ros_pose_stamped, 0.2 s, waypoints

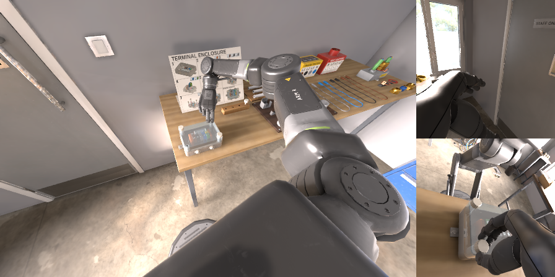R 477 -324 90, 0 -1 -100, -76 65 0, 17, tips 14 31 125, 24 64 125, 6 61 125, -10 43 56, -22 42 51. L 295 445 448, 74 -9 -66, -40 -86 -33, 96, tips 15 12 123, 21 -106 124, 4 -106 125, -13 -107 122, -28 -104 102. Base. Head -32 50. Camera 59 -40 553, 53 -34 -78, -54 -84 1
right_pose: {position: {x: 0.4772, y: -0.3237, z: 0.0903}, orientation: {x: 0.418, y: -0.909, z: 0.003, w: 0.002}}
right_gripper: {position: 0.0165}
right_thumb: {thumb_x: 0.0144, thumb_y: 0.0312, thumb_z: 0.1245}
right_index: {index_x: 0.0242, index_y: 0.0642, index_z: 0.1255}
right_middle: {middle_x: 0.0058, middle_y: 0.0612, middle_z: 0.1252}
right_ring: {ring_x: -0.0099, ring_y: 0.0431, ring_z: 0.0559}
right_little: {little_x: -0.0219, little_y: 0.0421, little_z: 0.0508}
left_pose: {position: {x: 0.2947, y: 0.4446, z: 0.4482}, orientation: {x: -0.874, y: 0.259, z: -0.405, w: 0.068}}
left_gripper: {position: 0.0960}
left_thumb: {thumb_x: 0.0150, thumb_y: 0.0120, thumb_z: 0.1231}
left_index: {index_x: 0.0211, index_y: -0.1056, index_z: 0.1242}
left_middle: {middle_x: 0.0040, middle_y: -0.1062, middle_z: 0.1253}
left_ring: {ring_x: -0.0126, ring_y: -0.1069, ring_z: 0.1215}
left_little: {little_x: -0.0282, little_y: -0.1044, little_z: 0.1022}
base: {forward: 0.0000, left: 0.0000, turn_left: 0.000}
head: {pan: -0.565, tilt: 0.881}

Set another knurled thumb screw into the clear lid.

right_pose: {position: {x: 0.4751, y: -0.3270, z: 0.0883}, orientation: {x: -0.005, y: -1.000, z: 0.000, w: -0.001}}
right_gripper: {position: 0.0021}
right_thumb: {thumb_x: 0.0165, thumb_y: 0.0452, thumb_z: 0.1206}
right_index: {index_x: 0.0223, index_y: 0.0550, index_z: 0.1230}
right_middle: {middle_x: 0.0056, middle_y: 0.0552, middle_z: 0.1227}
right_ring: {ring_x: -0.0101, ring_y: 0.0429, ring_z: 0.0558}
right_little: {little_x: -0.0210, little_y: 0.0408, little_z: 0.0518}
left_pose: {position: {x: 0.2948, y: 0.4445, z: 0.4480}, orientation: {x: -0.875, y: 0.259, z: -0.404, w: 0.070}}
base: {forward: 0.0001, left: -0.0002, turn_left: 0.000}
head: {pan: -0.551, tilt: 0.879}
